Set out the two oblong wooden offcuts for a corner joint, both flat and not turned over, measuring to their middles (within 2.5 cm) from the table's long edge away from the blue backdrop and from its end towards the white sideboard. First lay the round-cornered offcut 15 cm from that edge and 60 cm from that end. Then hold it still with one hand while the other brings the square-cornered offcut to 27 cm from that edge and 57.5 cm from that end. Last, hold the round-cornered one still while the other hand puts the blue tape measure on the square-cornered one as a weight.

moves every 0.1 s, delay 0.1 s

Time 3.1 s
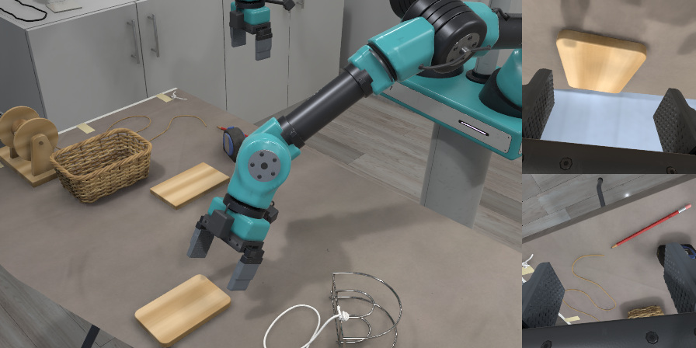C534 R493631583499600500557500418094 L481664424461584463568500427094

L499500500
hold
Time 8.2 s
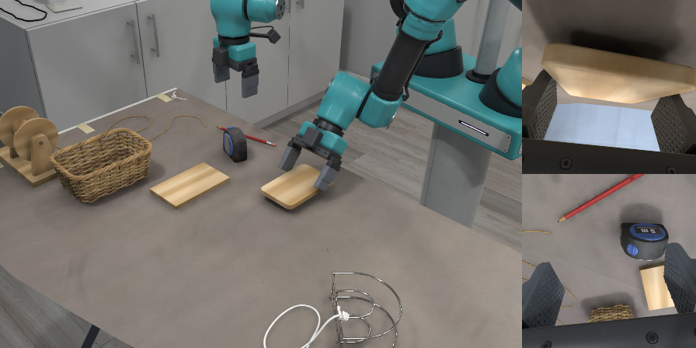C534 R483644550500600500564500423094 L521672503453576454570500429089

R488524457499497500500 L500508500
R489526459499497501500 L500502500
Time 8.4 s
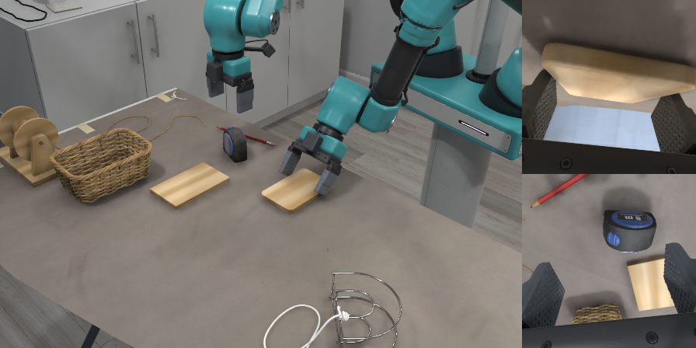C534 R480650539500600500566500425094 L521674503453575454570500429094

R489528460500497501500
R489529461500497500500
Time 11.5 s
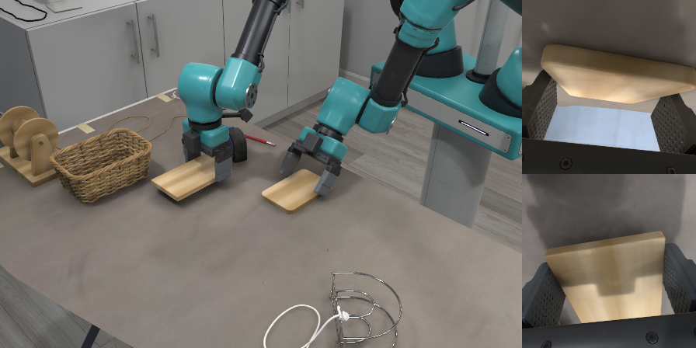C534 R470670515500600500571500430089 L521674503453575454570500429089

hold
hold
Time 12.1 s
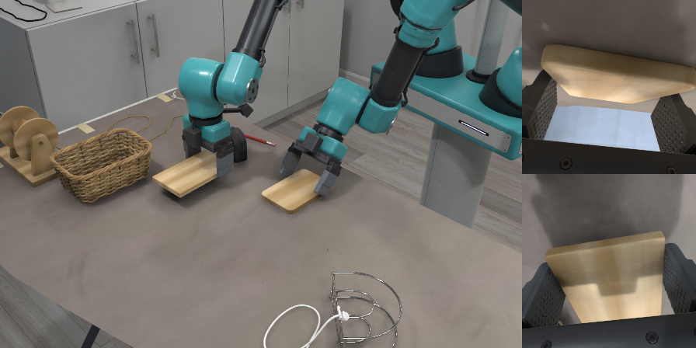C534 R471669514500600500575500434089 L521674503453575454570500429089

R504500490500484500500
R504501490500483500500
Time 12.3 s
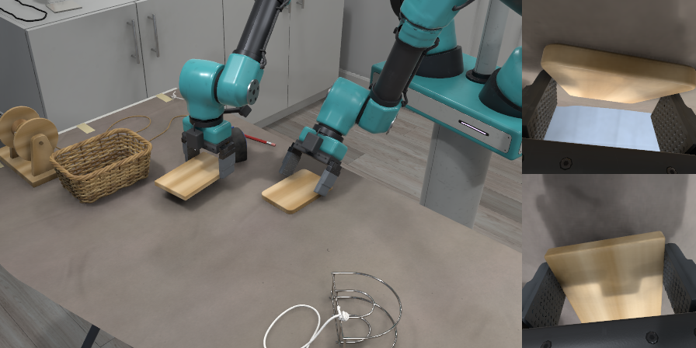C534 R472669512500600500582500443089 L521674503453575454570500429089

R504501489499482500500
R504500490499482500500
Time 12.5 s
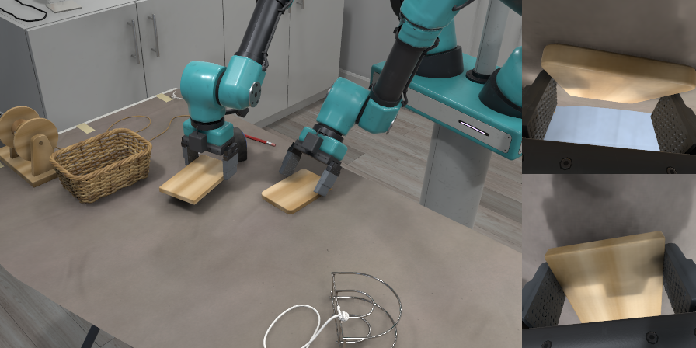C534 R473669510500600500589500455089 L521674503453575454570500429089

R504500490500481500500
R505500489500481500500
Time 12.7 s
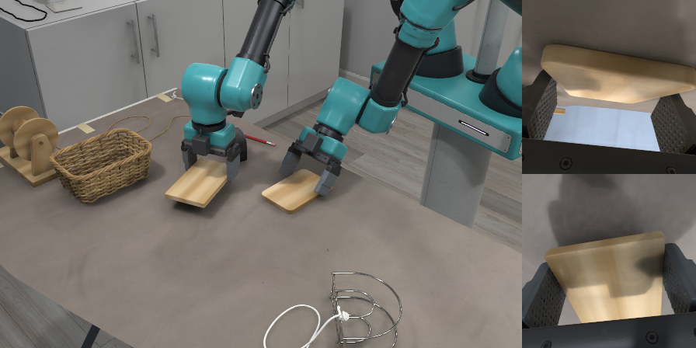C534 R473669508500600500595500468089 L521674503453575454570500429089

R504500489500482500500
R504500489500482500500
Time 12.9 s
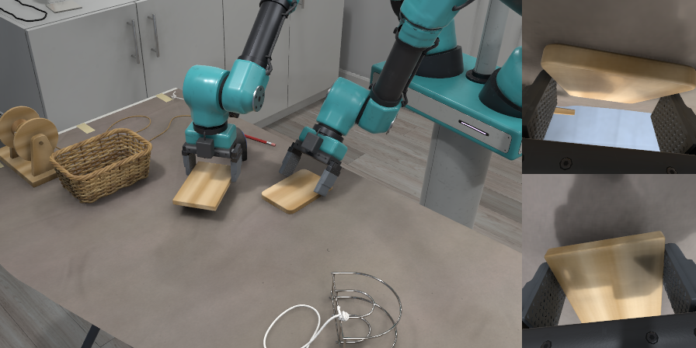C534 R475669505500600500598500481089 L521674503453575454570500429089

R504500489500482500500
R504501489500482500500
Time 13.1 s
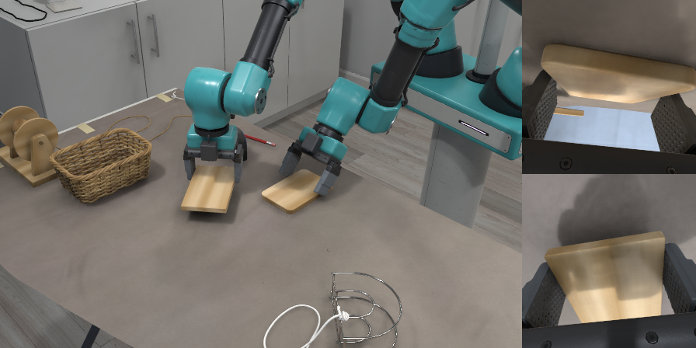C534 R475669503500600500600500495089 L521674503453575454570500429089

R504501489499482500500
R505500489499481500500
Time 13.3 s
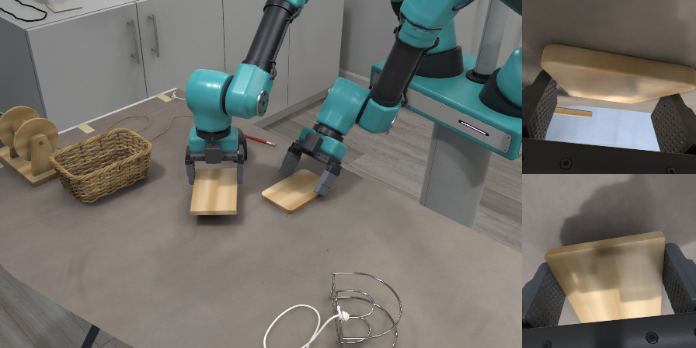C534 R476670501500600500600500509089 L521674503453575454570500429089

R505500489500481500500
R504500489500482500500
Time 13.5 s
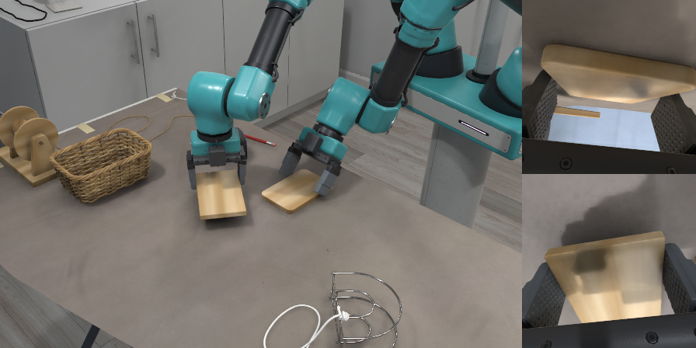C534 R477670498500600500597500524089 L521674503453575454570500429089

R504501490500482500500
R504500490500482500500
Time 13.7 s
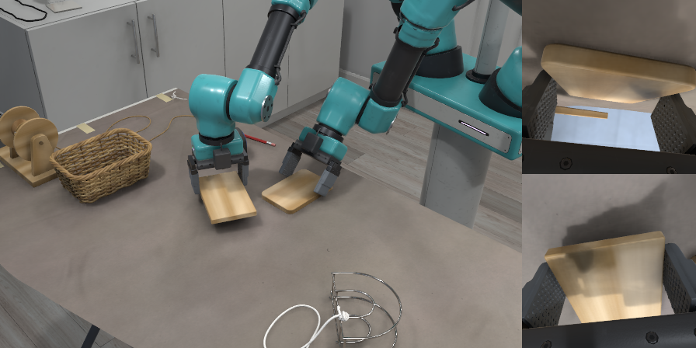C534 R478670496500600500593500537089 L521674503453575454570500429089

R504500489500482500500
R504500489499482500500
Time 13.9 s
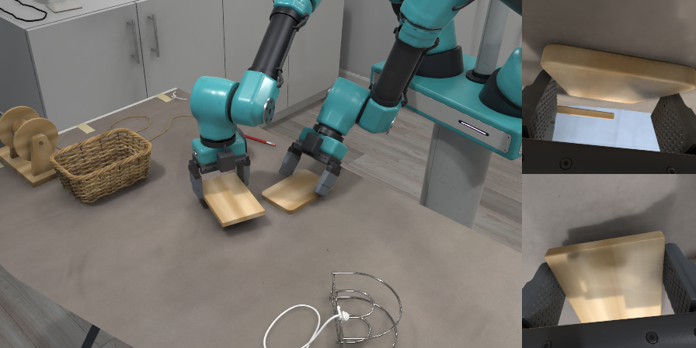C534 R479670494500600500587500549089 L521674503453575454570500429089

R505502490499483500500
R504503492500485500500
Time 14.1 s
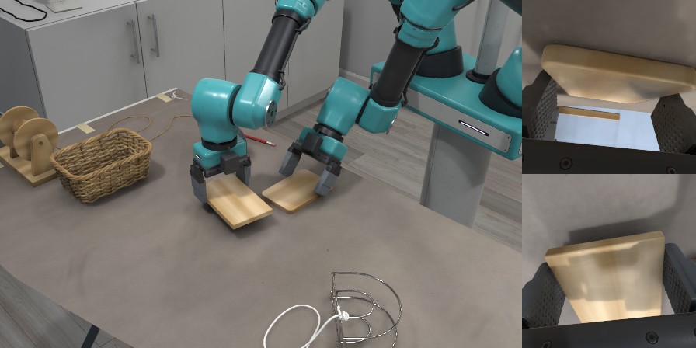C534 R480670491500600500579500561089 L521674503453575454570500429089

R505509498500490500500
R506515503500495500500
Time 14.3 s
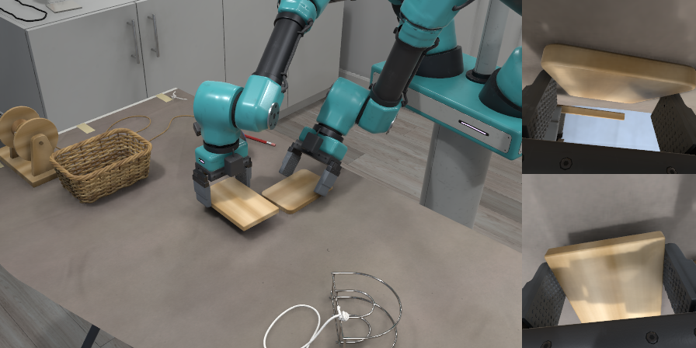C534 R481671490500600500573500569089 L521674503453575454570500429089

R506514506
R506510506
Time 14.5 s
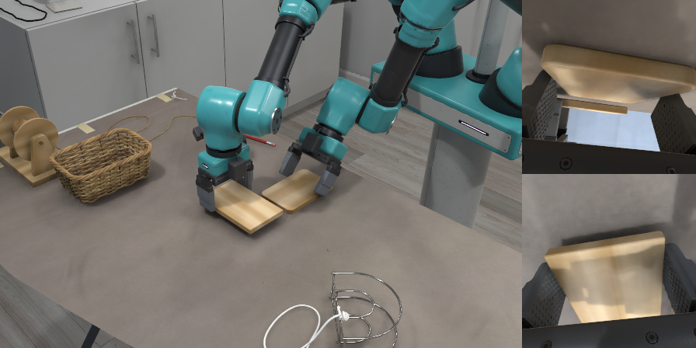C534 R482675491500600500571500571089 L521674503453575454570500429089

R503505504
R501502501
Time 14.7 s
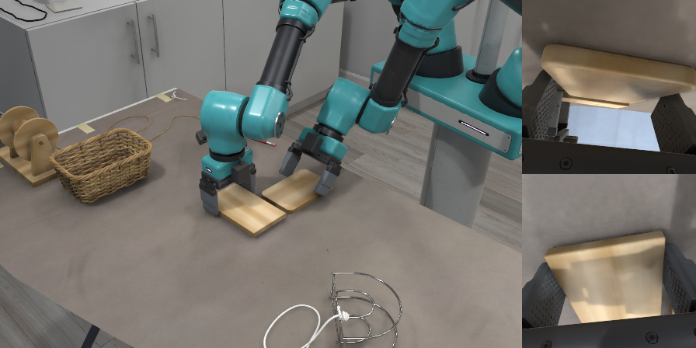C534 R483676492500600500571500571089 L521674503453575454570500429089

hold
hold
R501501500500500499510
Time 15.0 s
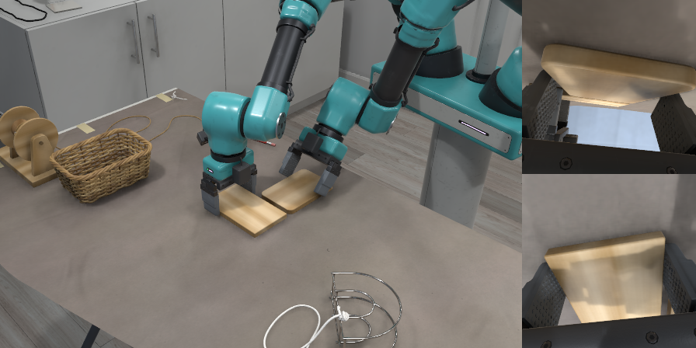C534 R483677492500600500571500570089 L521674503453575454570500429089

hold
hold
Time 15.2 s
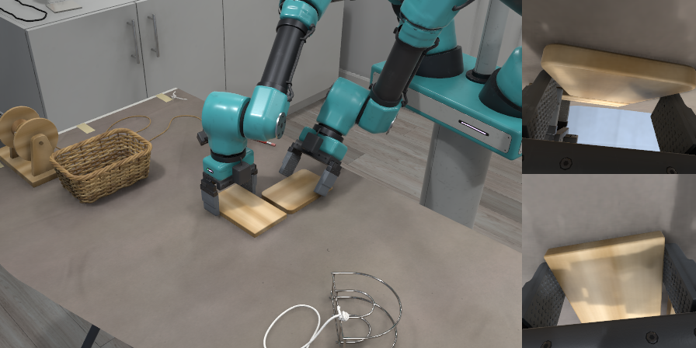C534 R484677492500600500571500570094 L521674503453575454570500429089

hold
R500496500
R499491500
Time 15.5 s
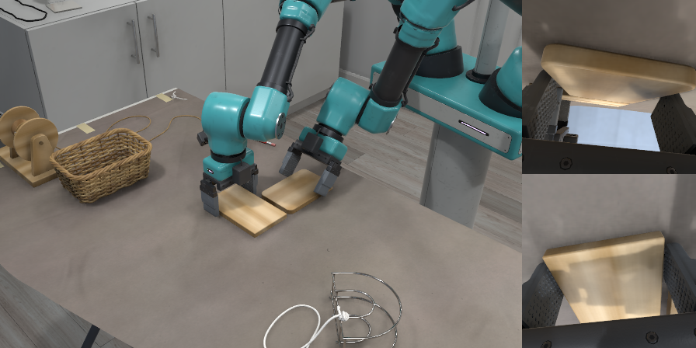C534 R484677492500600500571500570094 L521674503453575454570500429089

R499483504500501500500
R499474511500502500500
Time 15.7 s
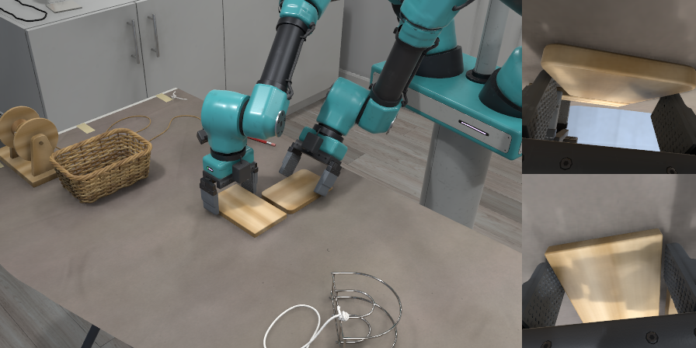C534 R483674492500600500571500570094 L521674503453575454570500429089

R499469522500504500500
R498472534500507500500
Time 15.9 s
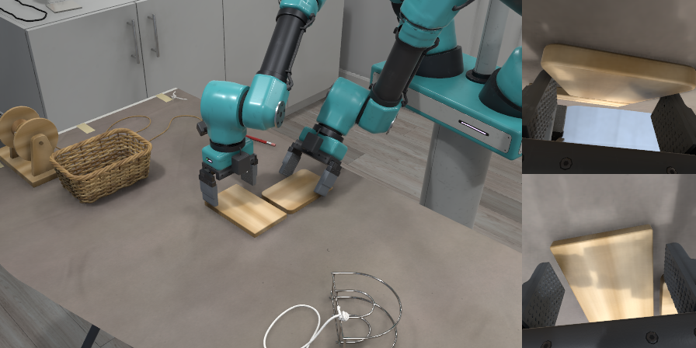C534 R483668495500600500572500569094 L521674503453575454570500429089

R497476543500509500500
R498478546500509500500
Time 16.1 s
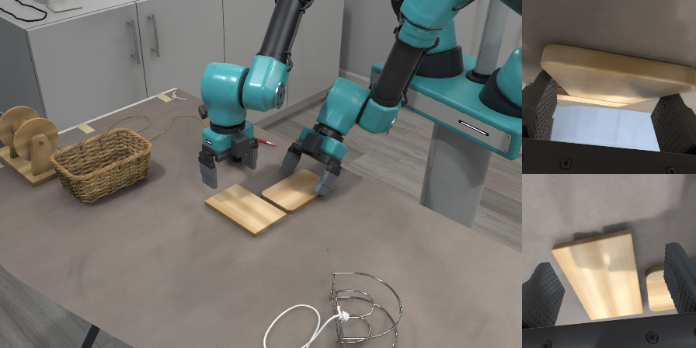C534 R483662504500600499577500564094 L521674503453575454570500429089

R498482547501508500476
R497487548501508500500
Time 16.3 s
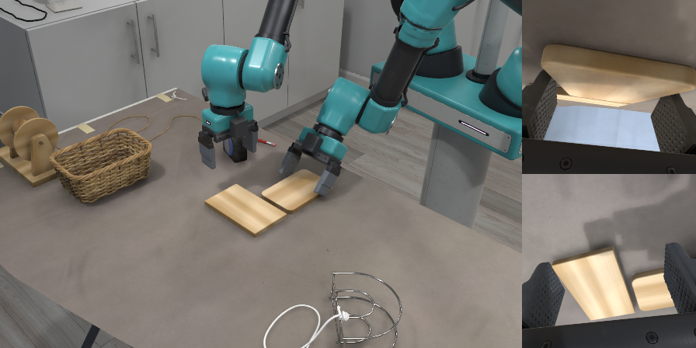C534 R483658514500600499581501559094 L521674503453575454570500429089

R498491550500509500500
R498495550500509499500
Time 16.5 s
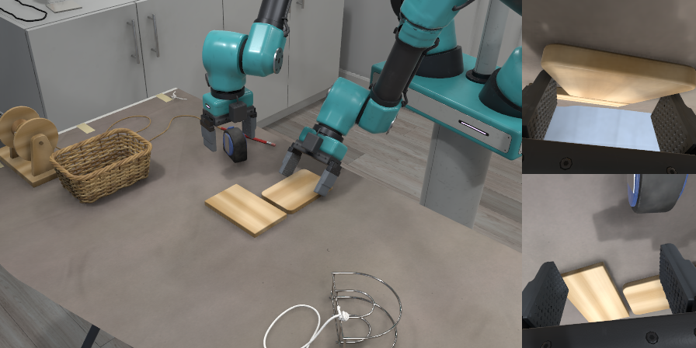C534 R482655525500600500584501554077 L521674503453575454570500429089

R498498548501508499500
R497499544501507500500
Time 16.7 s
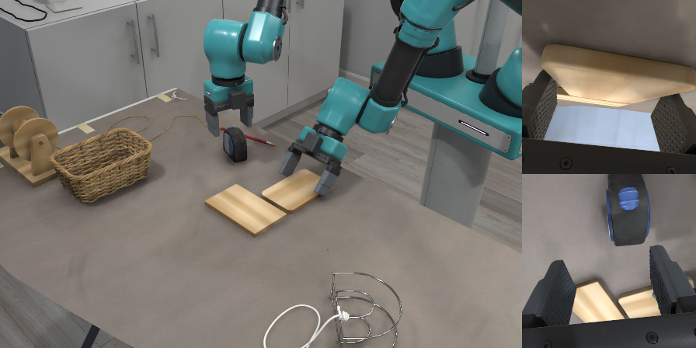C534 R482655535500600500588500548070 L521674503453575454570500429089

R498499535500505500500
R499500523500504500500
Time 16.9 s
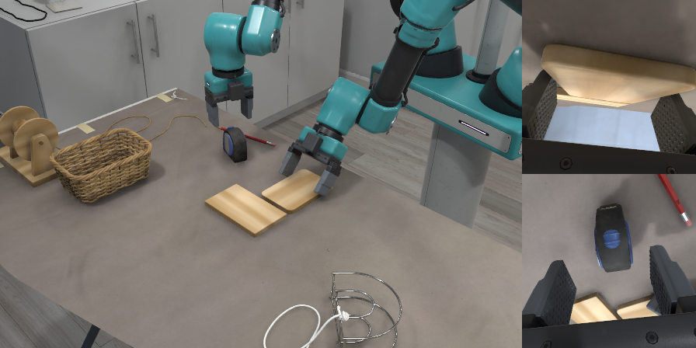C534 R482654545500600500590500544070 L521674503453575454570500429089

R500500512
R500500505
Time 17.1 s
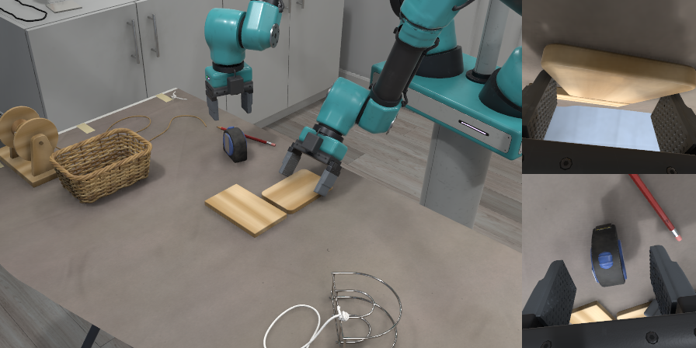C534 R482654549500600500591500542070 L521674503453575454570500429089

hold
hold
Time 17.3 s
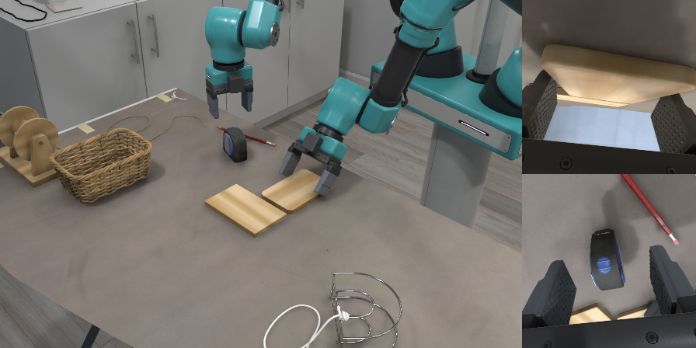C534 R482654549500600500591500542070 L521674503453575454570500429089

hold
R500503495500499500500
